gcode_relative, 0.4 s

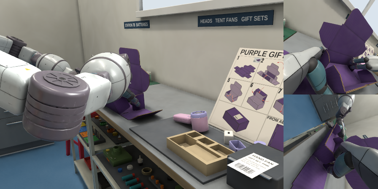R 758 -102 38, 60 -1 -80, 2 100 0, 0, tips 22 47 153, 30 65 154, 5 66 153. L 723 80 17, 1 -88 -47, -100 3 -6, 119, tips 21 45 129, 30 -159 130, 6 -160 131. Base. Camera 283 -1086 368, 44 86 -26, 88 -47 -6

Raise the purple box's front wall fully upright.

T2 G91 G1 X1.3 Y1.2 Z2.5 A0.0 B0.4 C0.5 S119.0
T2 M100 (thumb) -2.4 0.2 -0.1
T2 M100 (index) -0.1 13.5 12.1
T2 M100 (middle) 0.0 13.5 12.1
